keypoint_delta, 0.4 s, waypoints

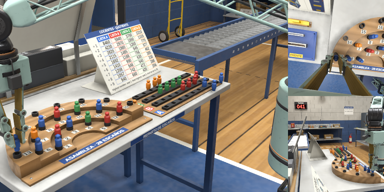R -380 529 946, 1 100 1, 64 -1 76, 20. Base. Camera 1487, 0 39 92, 100 0 0

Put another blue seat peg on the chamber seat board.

R500503501504500506492501491 B500500500
